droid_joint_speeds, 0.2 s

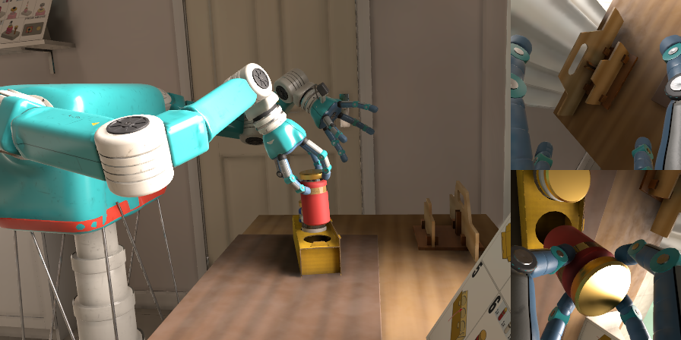R joints 74 40 -51 105 -122 87 -84, 544 -94 188, 49 19 -85, 82 -44 37, 49, tips 0 -32 123, 30 0 122, 0 30 122, -33 0 123. L joints 62 45 -36 103 -134 70 -56, 623 151 245, 74 -33 -58, -41 -91 -1, 126, tips 0 72 123, 72 0 123, 0 -73 123, -68 0 126. Torso joints 367. Base. Camera 659 -994 364, -24 96 -16, 97 23 -7

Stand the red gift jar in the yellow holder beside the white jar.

[0.00, -0.05, -0.03, -0.10, -0.01, -0.09, -0.10, 0.73, 0.000, 0.000, 0.000, 0.000, 0.000, 0.000, -0.005, 0.000, 0.001, 0.000, 0.000, 0.000, 0.00, 0.00, 0.00, 0.00, 0.00, 0.00, 0.00, 0.00, 0.000, 0.000, 0.000, 0.000, 0.000, 0.000, 0.000, 0.000, 0.000, 0.000, 0.000, 0.000, 0.000, 0.000, 0.000, 0.00]
